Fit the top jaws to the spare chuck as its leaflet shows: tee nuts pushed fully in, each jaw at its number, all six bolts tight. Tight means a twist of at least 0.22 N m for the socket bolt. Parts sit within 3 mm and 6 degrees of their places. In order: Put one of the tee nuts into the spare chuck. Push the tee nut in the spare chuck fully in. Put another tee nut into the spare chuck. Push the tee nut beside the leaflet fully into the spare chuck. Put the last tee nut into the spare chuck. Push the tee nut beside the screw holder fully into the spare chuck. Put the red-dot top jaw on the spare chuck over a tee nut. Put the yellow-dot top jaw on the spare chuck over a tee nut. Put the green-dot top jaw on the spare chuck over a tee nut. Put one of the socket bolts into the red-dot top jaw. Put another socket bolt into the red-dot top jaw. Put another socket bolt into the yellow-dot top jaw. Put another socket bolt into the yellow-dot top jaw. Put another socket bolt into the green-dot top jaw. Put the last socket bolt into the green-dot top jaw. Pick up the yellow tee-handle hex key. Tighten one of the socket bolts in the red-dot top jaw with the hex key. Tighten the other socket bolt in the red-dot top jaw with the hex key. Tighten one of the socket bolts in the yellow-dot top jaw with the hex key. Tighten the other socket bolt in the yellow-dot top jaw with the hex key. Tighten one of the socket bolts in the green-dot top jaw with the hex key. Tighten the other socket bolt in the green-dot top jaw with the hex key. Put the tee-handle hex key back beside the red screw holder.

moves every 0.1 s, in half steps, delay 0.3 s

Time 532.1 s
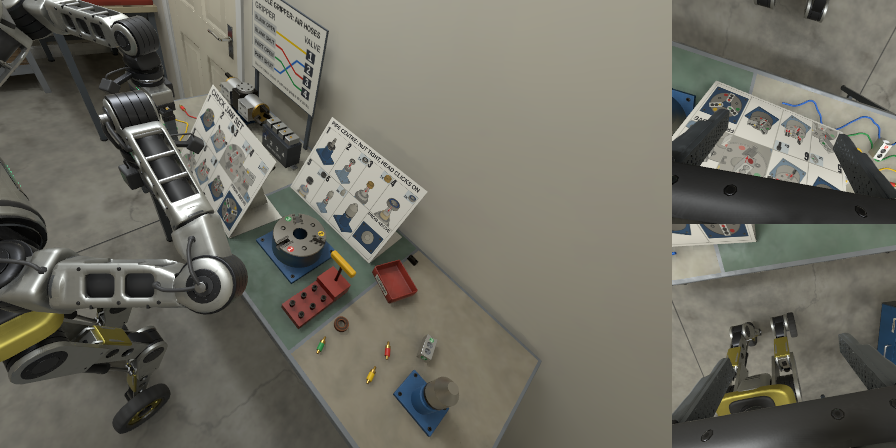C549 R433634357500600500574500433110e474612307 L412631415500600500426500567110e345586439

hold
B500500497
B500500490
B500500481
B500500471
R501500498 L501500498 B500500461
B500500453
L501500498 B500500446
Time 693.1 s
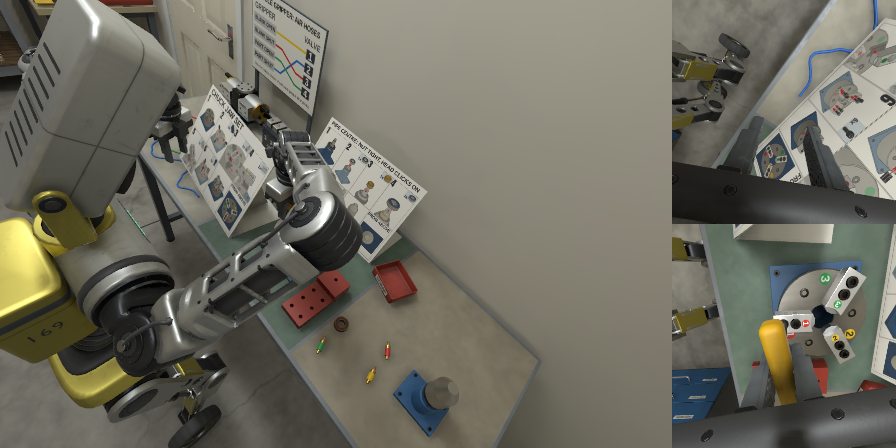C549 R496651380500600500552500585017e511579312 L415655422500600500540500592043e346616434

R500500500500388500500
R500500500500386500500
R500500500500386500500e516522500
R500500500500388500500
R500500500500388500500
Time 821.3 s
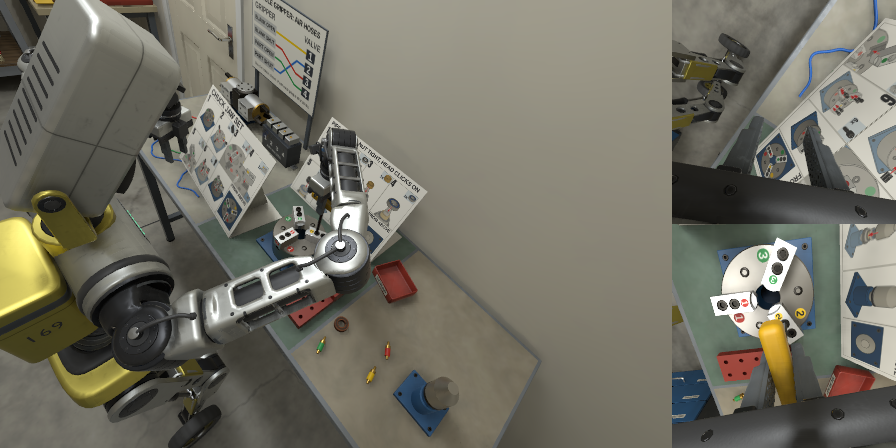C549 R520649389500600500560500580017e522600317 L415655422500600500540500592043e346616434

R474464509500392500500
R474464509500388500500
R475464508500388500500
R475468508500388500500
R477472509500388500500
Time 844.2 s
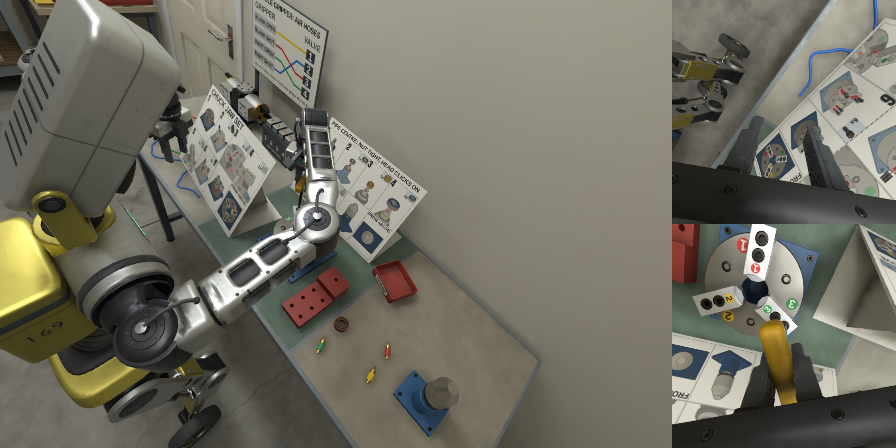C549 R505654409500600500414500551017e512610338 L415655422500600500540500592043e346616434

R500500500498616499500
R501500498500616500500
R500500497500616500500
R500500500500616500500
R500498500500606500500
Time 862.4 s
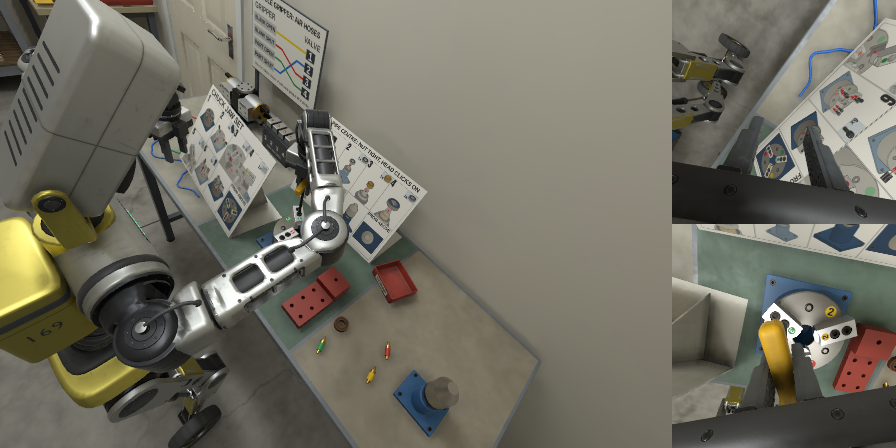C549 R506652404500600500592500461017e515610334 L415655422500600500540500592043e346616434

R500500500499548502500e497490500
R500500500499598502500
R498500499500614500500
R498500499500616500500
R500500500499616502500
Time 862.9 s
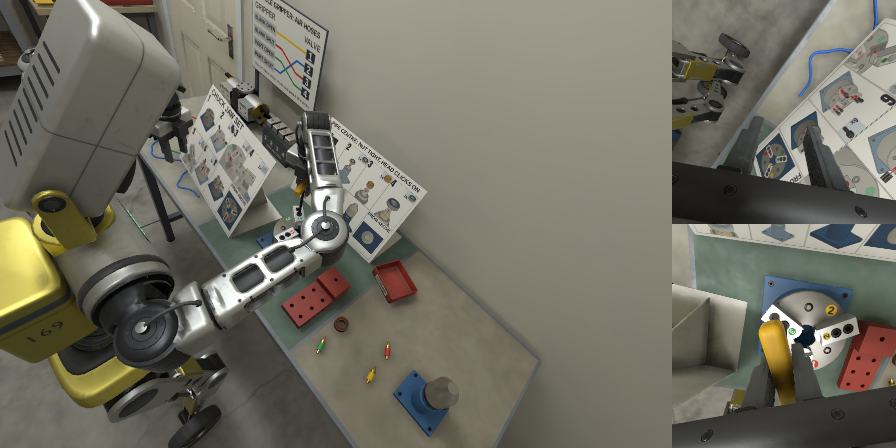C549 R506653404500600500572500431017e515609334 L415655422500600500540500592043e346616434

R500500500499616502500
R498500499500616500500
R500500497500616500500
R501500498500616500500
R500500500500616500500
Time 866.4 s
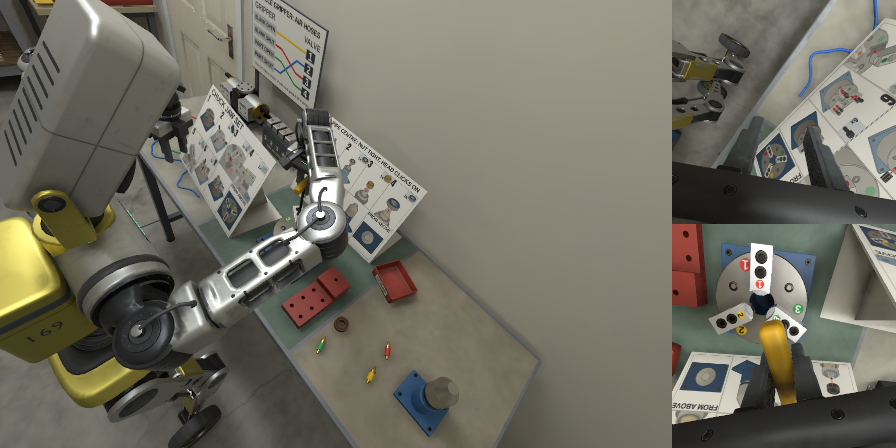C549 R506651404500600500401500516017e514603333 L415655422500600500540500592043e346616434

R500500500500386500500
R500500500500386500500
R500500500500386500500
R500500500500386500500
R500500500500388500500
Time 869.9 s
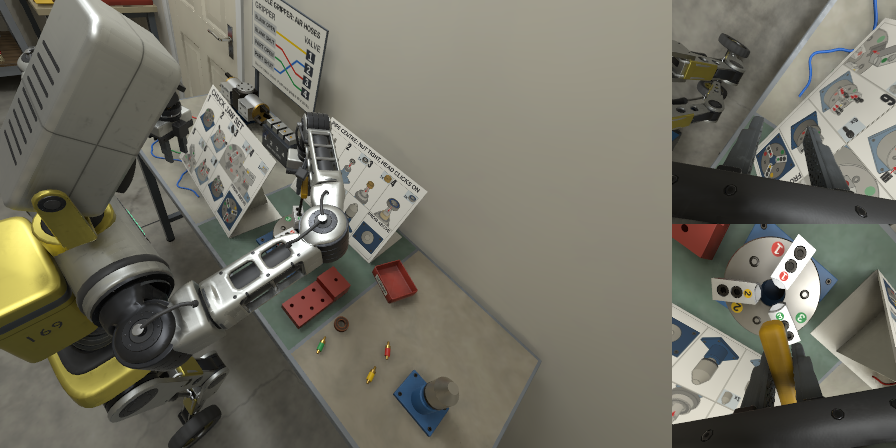C549 R506654404500600500404500529017e514604333 L415655422500600500540500592043e346616434

R498498499498616499500
R500498500500616500500
R501498498500616500500
R500498500500616500500e493482499
R500500500498616499500
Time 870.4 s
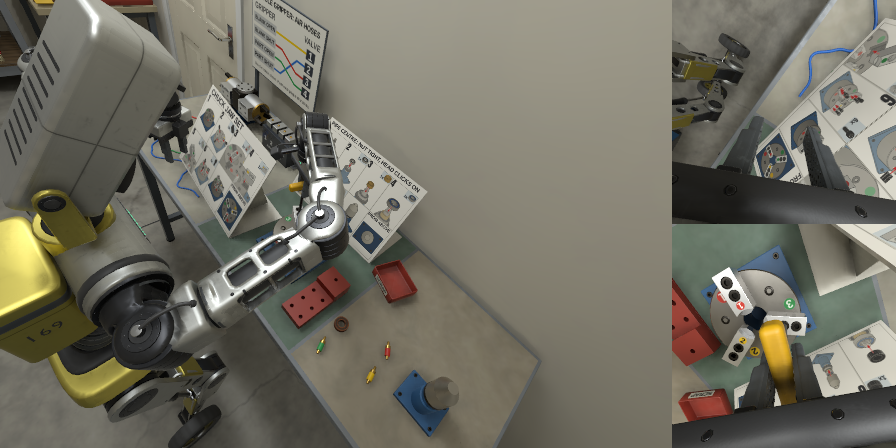C549 R506654404500600500483500599017e514602332 L415655422500600500540500592043e346616434

R498500499498616499500
R498498499500606500500
R501490498
R500484500499494502500
R498486499497440500500
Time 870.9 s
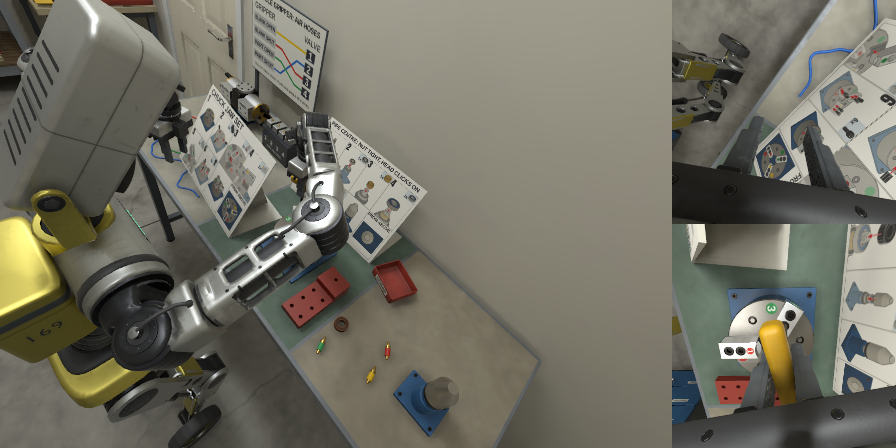C549 R506654404500600500579500561017e512598332 L415655422500600500540500592043e346616434

R498496499498402499500
R501500498500388500500
R503502500502388501500
R502500501500388500500
R500500500500386500500
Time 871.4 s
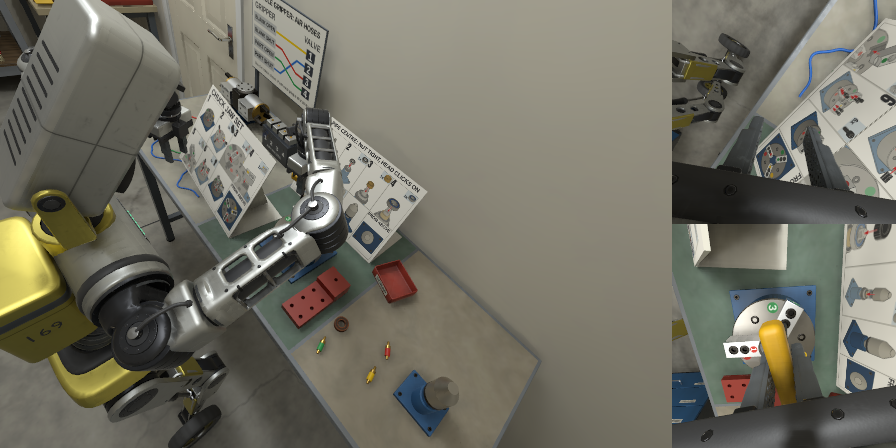C549 R506651404500600499542501591017e512599333 L415655422500600500540500592043e346616434

R499500502500386500500
R500500500501388498500
R500500500500386500500
R501500498500386500500
R500500500500386500500
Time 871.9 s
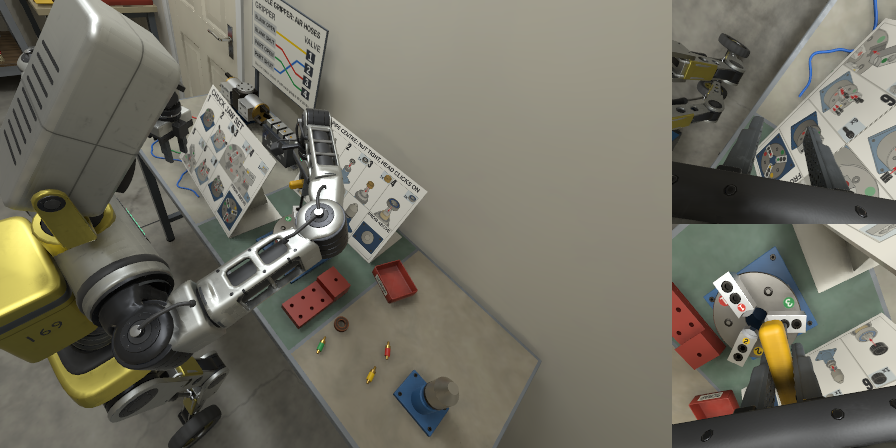C549 R506652404500600500440500580017e514603333 L415655422500600500540500592043e346616434

R500500500500386500500
R500500500500388500500e500500500
R500498500500388500500
R500498500500386500500
R500500500500386500500
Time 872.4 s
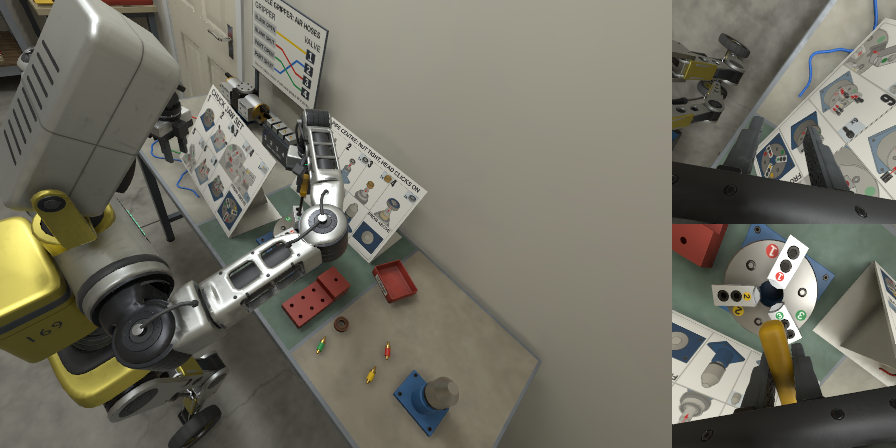C549 R506652404500600500401500483017e515605333 L415655422500600500540500592043e346616434

R500500500500386500500
R500500500499386502500
R500500500500386500500
R499500502500386500500
R499500502498386499500
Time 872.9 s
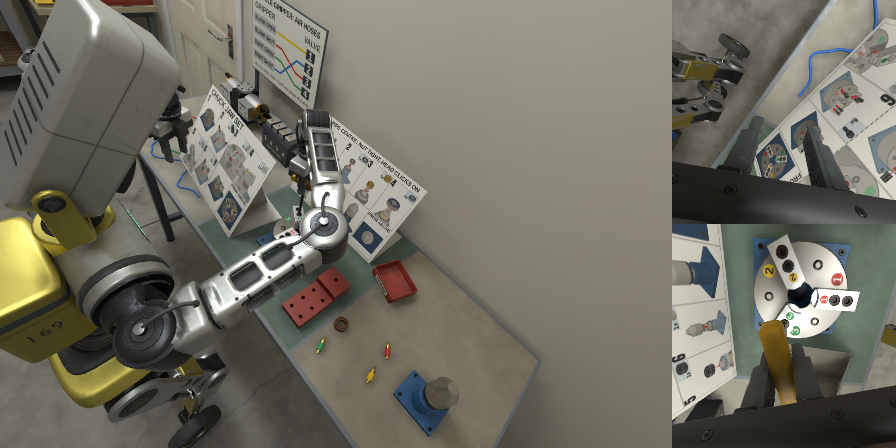C549 R506652404500600500469500405017e515608333 L415655422500600500540500592043e346616434

R500500500498388499500
R500500500500388500500
R500500500500394500500
R500502500500434500500
R500506500500478500500
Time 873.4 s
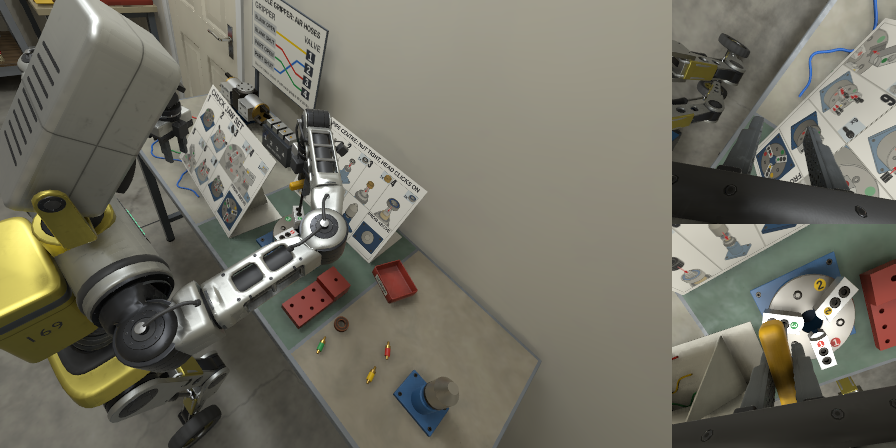C549 R506652404500600500577500437017e515610334 L415655422500600500540500592043e346616434

R500508500
R500508500500500500500
hold
hold
hold
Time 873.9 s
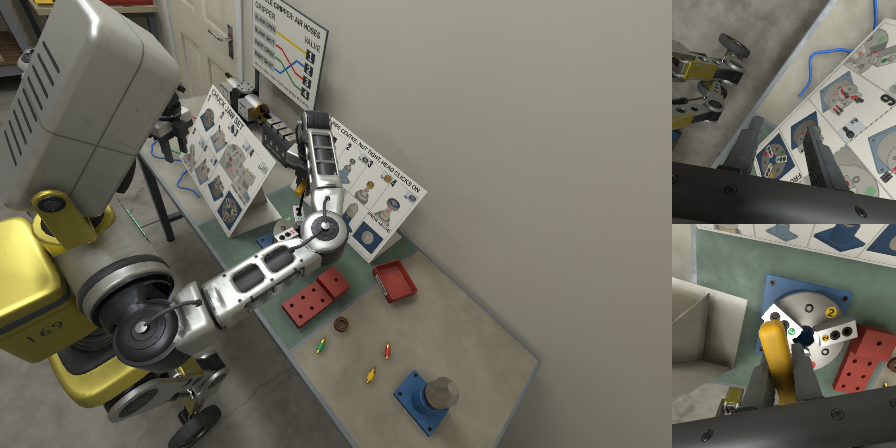C549 R506653404500600500592500462017e515611334 L415655422500600500540500592043e346616434

R498500499500548500500
R500500500500598500500
R500500500499614502500
R500500500499616502500e498488496
R498500499500616500500
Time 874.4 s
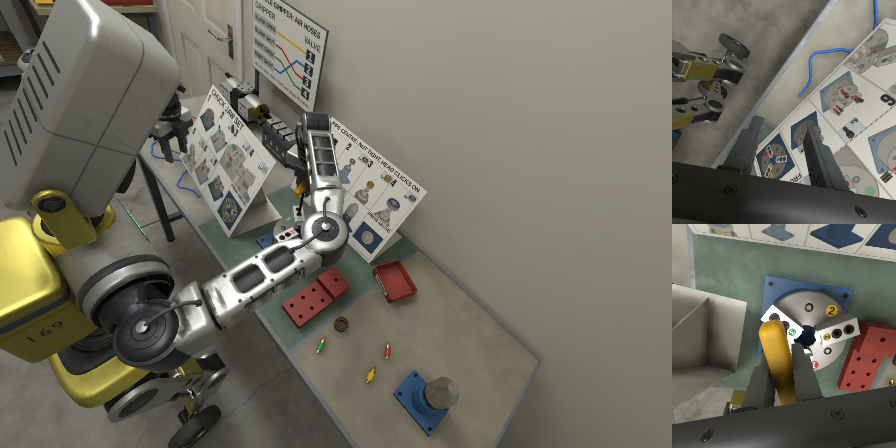C549 R506654404500600500580500439017e515611334 L415655422500600500540500592043e346616434

R498500499500616500500
R500500500500616500500
R501500498500616500500
R500500497500616500500
R500500500500616500500
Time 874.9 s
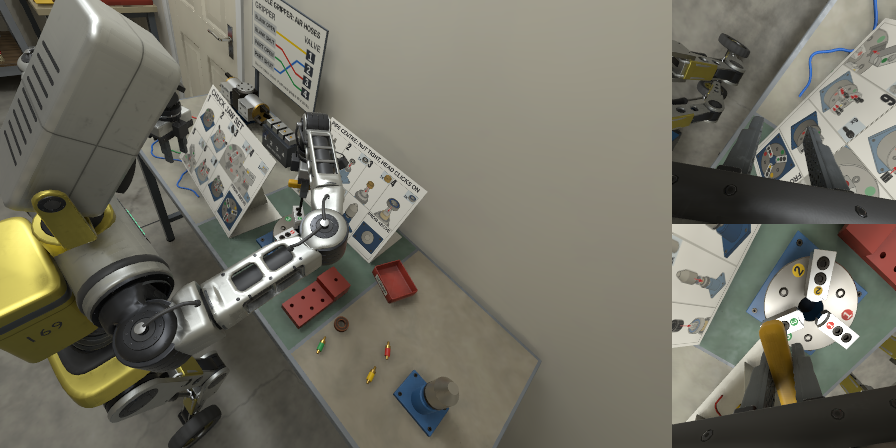C549 R506654404500600500481500402017e515608333 L415655422500600500540500592043e346616434

R500500500500616500500
R500500500500616500500
R500500500500616500500
R500500500500616500500
R498500499500616500500e497484497
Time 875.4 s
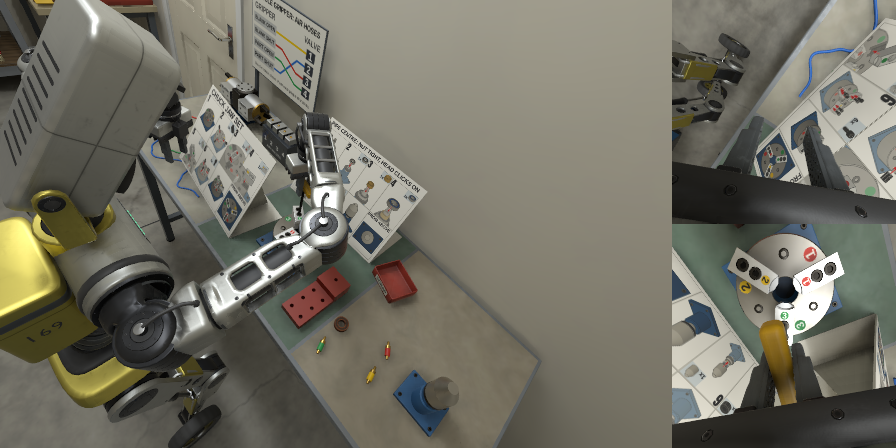C549 R506654404500600500404500473017e515607333 L415655422500600500540500592043e346616434

R498500499500616500500
R500500500500616500500
R500500500498616499500
R500500500498616499500
R501500498500616500500
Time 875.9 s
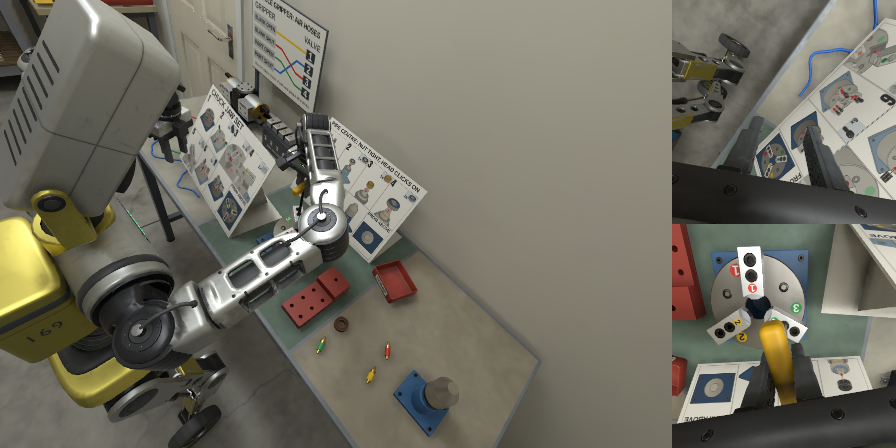C549 R506654404500600501442500582017e514603332 L415655422500600500540500592043e346616434

R501500498500616500500
R500500500498616499500
R500500500497616500500
R500498500500606500500
R500492497
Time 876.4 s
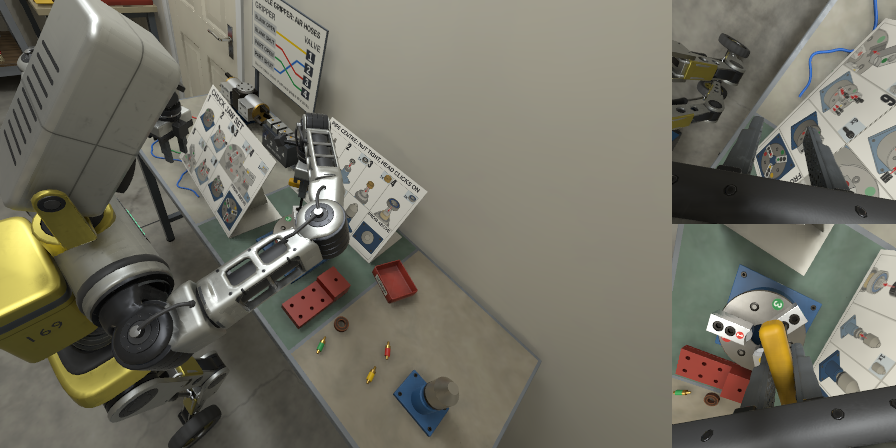C549 R506654404500600500538500593017e513601332 L415655422500600500540500592043e346616434

R498484499498494499500
R500486500497440500500
R500496500499402502500
R500500500500390500500e503506500
R501500498500388500500
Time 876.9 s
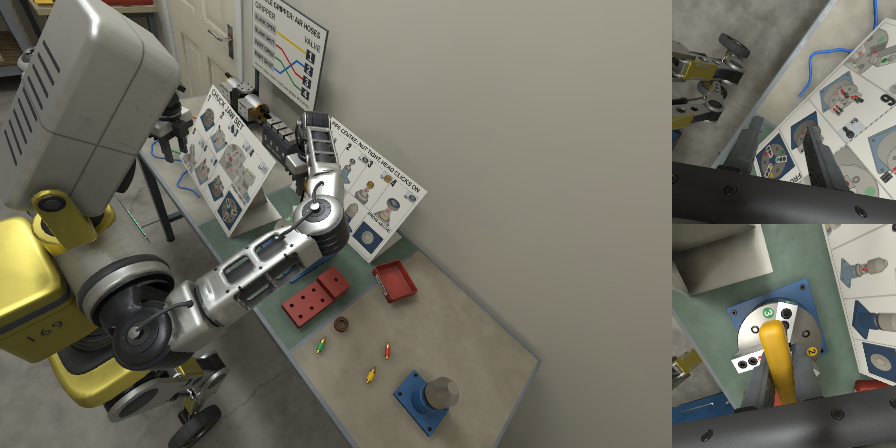C549 R506652404500600500575500566017e512599333 L415655422500600500540500592043e346616434

R500500500500386500500
R500500500500386500500
R500498500502388501500
R500500500500388500500
R500500500500386500500
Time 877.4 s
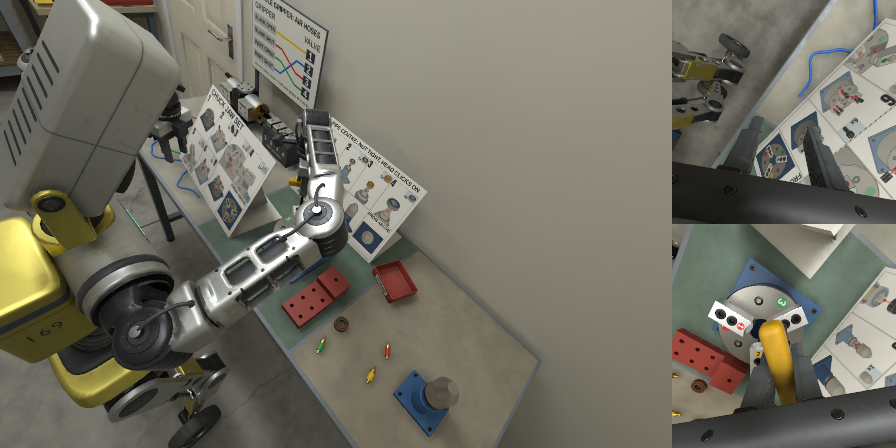C549 R506652404500600499468501595017e513602333 L415655422500600500540500592043e346616434

R500500500500386500500
R501500498500386500500
R500500500500386500500
R500500500500388500500
R500500500500388500500
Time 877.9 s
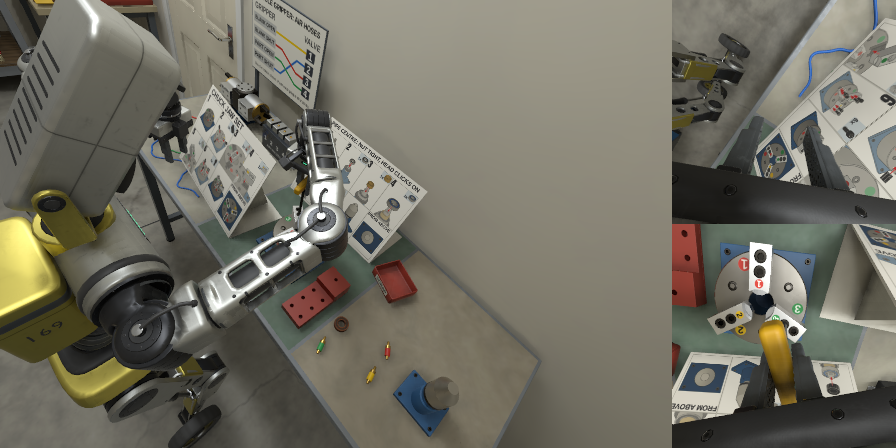C549 R506652404500600500404500527017e514605333 L415655422500600500540500592043e346616434

R500500500500386500500
R500500500500386500500
R500500500500386500500
R499500502500386500500
R499498502500386500500
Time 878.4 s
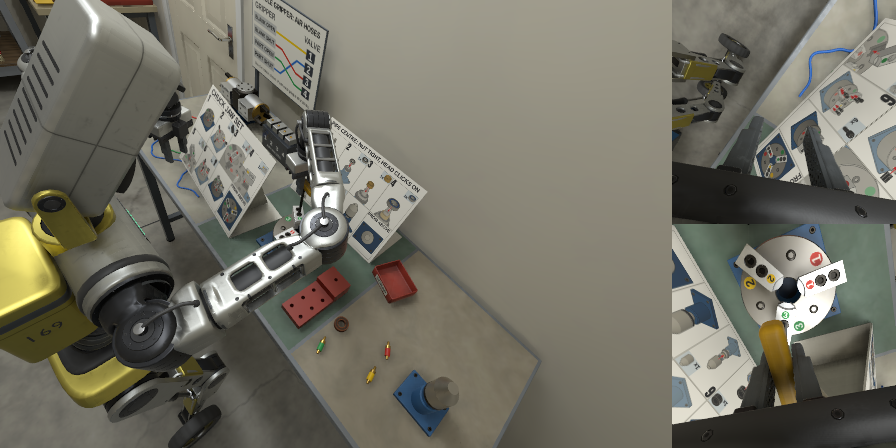C549 R506652404500600500440500420017e515608333 L415655422500600500540500592043e346616434

R500500500498386499500e497498503
R500500500498386499500
R500498500500386500500
R500500500499388502500
R500500500500396500500
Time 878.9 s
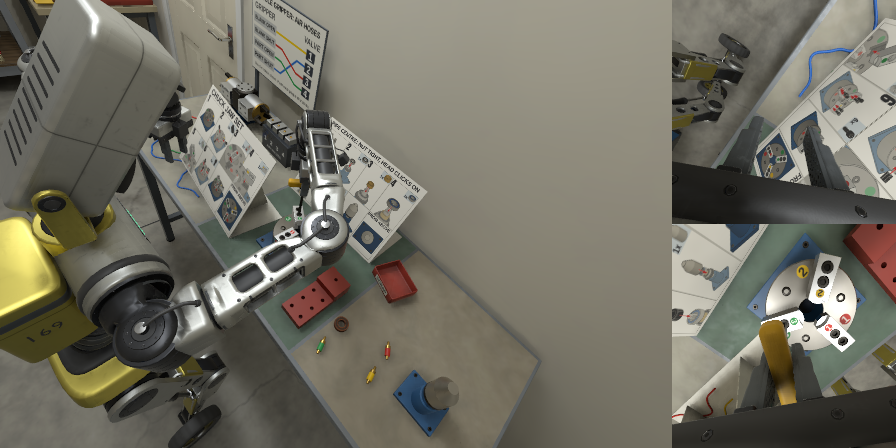C549 R506652404500600500534500406017e515609334 L415655422500600500540500592043e346616434

R499502502500434500500
R500506500
R500508500
R500508500500508500500
R498506499500548500500
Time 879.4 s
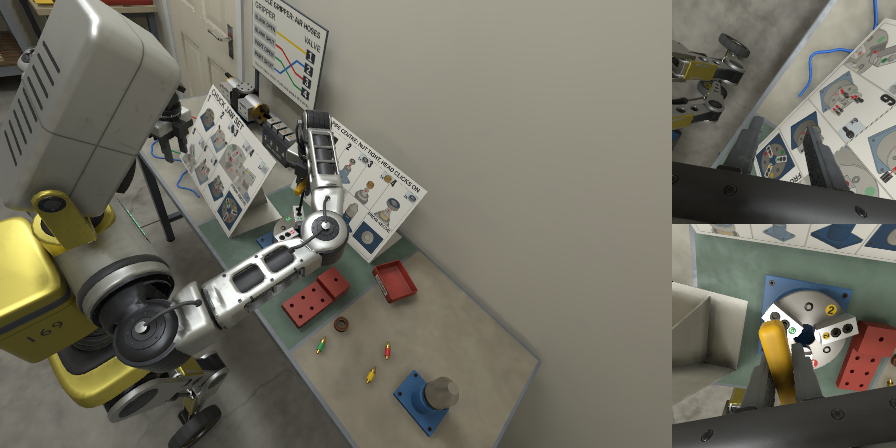C549 R506653404500600500592500462017e515611334 L415655422500600500540500592043e346616434

R498502499500592500500
R500502500499612502500
R501502498499614502500
R500502500500614500500
R498500499500608500500
